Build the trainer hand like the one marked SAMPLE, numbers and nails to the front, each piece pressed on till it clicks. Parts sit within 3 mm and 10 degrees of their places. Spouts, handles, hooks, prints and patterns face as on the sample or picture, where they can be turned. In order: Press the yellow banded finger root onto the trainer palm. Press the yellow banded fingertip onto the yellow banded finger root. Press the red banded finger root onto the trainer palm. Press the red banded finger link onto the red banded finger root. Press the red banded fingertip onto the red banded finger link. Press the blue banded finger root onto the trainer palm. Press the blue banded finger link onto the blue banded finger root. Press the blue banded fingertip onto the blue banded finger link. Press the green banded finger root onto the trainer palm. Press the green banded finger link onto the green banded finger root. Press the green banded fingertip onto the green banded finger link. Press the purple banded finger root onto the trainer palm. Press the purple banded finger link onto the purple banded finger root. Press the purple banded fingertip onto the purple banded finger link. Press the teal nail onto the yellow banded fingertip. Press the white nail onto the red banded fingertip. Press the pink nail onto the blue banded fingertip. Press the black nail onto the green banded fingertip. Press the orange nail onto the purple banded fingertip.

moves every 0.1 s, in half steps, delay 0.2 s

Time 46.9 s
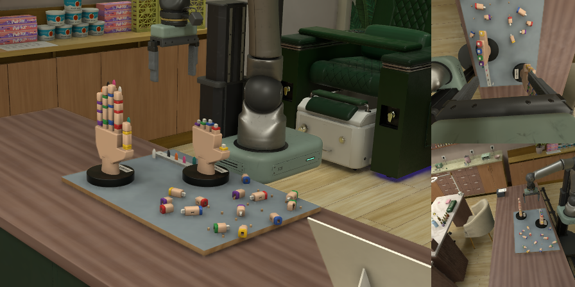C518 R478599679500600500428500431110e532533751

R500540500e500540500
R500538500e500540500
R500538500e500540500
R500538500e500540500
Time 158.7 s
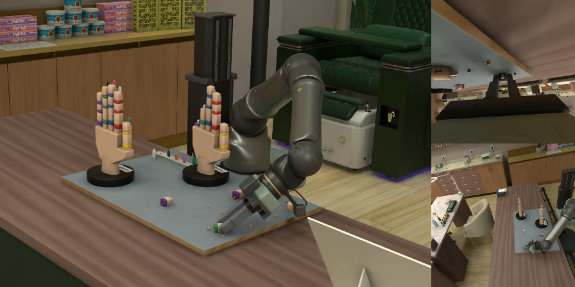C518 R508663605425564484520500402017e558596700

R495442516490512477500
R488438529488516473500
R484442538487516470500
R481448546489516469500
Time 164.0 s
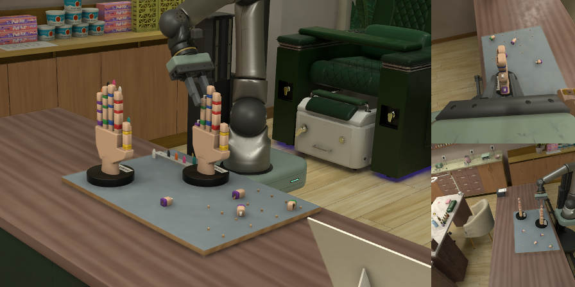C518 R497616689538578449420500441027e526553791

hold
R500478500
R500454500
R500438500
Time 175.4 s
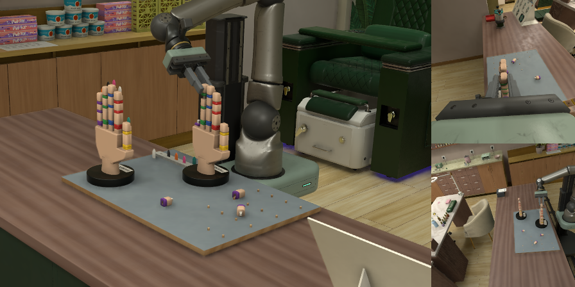C518 R498607688549556433420500441018e541552777

R502530497508500503500
R502530497508500503500
R502526497
hold
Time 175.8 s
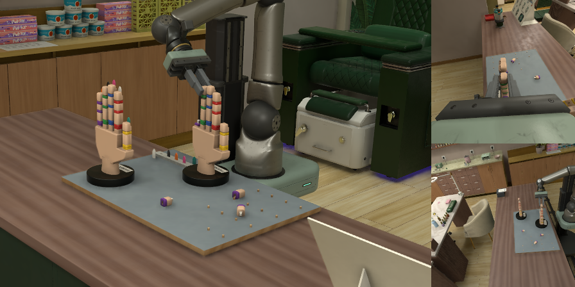C518 R498609688548557433419499441018e541552777

R502522497
hold
R502520497
R501512498504500501500
R501504498502500501510
R501502498500500500508
hold
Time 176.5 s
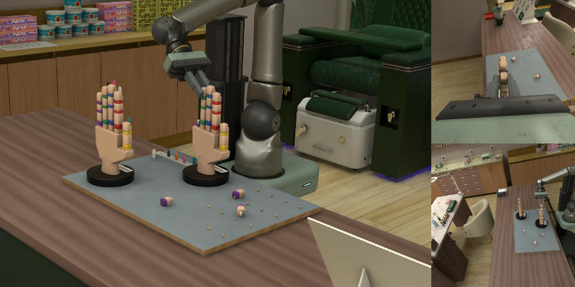C518 R498610688548557433419499441018e541552777

hold
hold
hold
hold
R500484500502500501500
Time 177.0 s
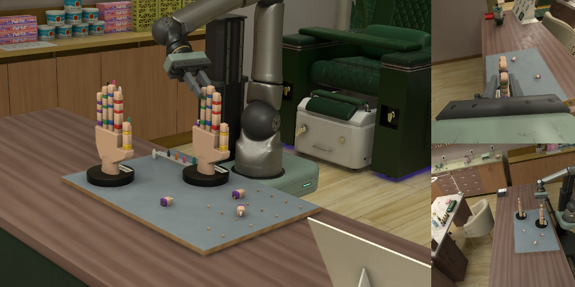C518 R498610688548557433419499441026e541553777

R500464500504500501500
R498444499514504501500
R497434490524506501500
R501448468530508503500
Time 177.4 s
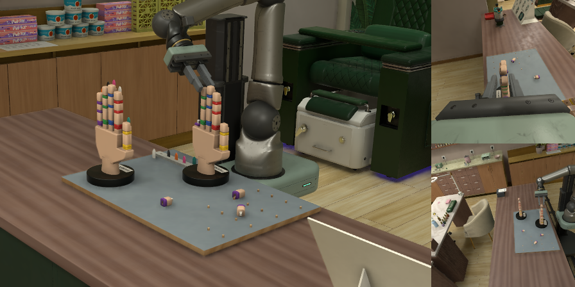C518 R498604688548559435419501441026e542553778

R505476444532510504500
R512514431532510504500
R519544429531512506500
R520560430531514506500
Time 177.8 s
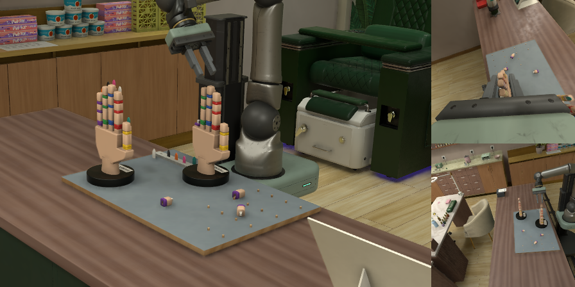C518 R499596679542574448415512448026e540552774

R521564436531514506500
R523566437530514507500
R526568439530514510500
R526568442530514510500
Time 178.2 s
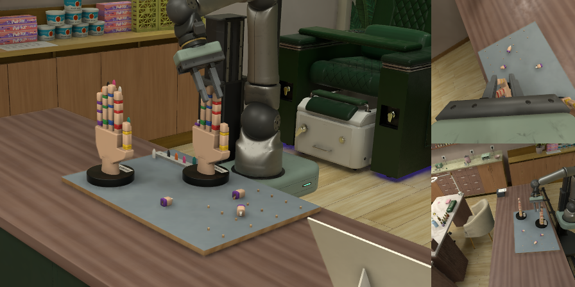C518 R503609664534587464410519461026e534552762

R526568442528514509500
R526566442527516511500
R528568443528516513500
R529568445528516513500e490530414
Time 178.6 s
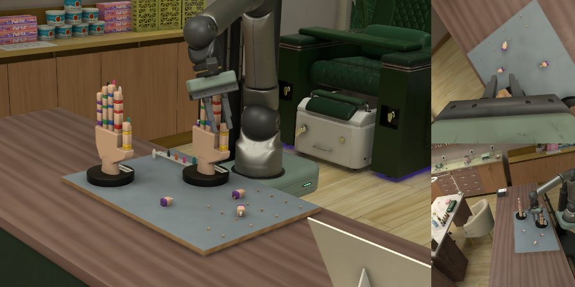C518 R509624651524595482405519476026e530555746

R528568446528516513500
R526570449526516515500
R527572451525516517500
R521572459524516515500
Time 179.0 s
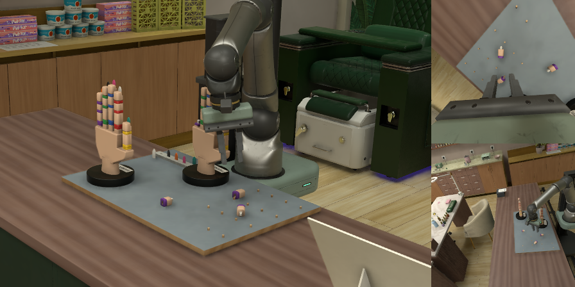C518 R515639639513599501401513491026e528561727

R519570469519514514500
R512556481513510510500
R506536492506504505500
R500518500
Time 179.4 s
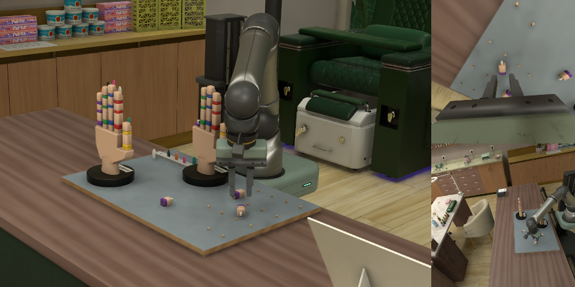C518 R520655630502599517400502504026e531573708

R500508500500500500500
hold
hold
hold
